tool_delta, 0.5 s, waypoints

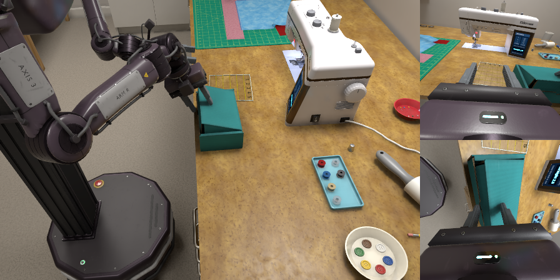R -44 626 746, 40 92 4, 91 -40 8, 46. L -77 590 959, 98 20 8, 9 -1 -100, 59. Base. Camera 1484, -2 72 69, 100 3 0

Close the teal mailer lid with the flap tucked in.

R498485519515499500499 L501500501499499500500 B500501500
